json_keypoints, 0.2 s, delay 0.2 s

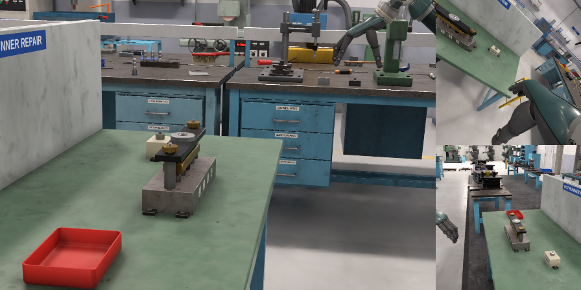R 332 -446 272, 0 0 -100, 100 0 0, 96, tips 15 -12 123, 21 106 124, 4 106 125, -13 107 122, -28 104 102. Base. Camera 298 1313 450, 23 -94 -24, -97 -25 2
{"arm": {"points": [332.1, -446.4, 391.8, 274.2, -446.3, 271.8, 390.2, -446.2, 271.9], "thumb": [14.9, -12.0, 123.1], "index": [21.1, 105.6, 124.2], "middle": [3.9, 106.3, 125.3], "ring": [-12.6, 106.7, 121.6], "little": [-28.1, 104.3, 102.2]}, "base": [0.0, 0.0, 0.000]}

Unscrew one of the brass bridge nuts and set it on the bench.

{"arm": {"points": [332.5, -445.9, 347.0, 274.5, -445.8, 227.0, 390.5, -445.8, 227.1]}}
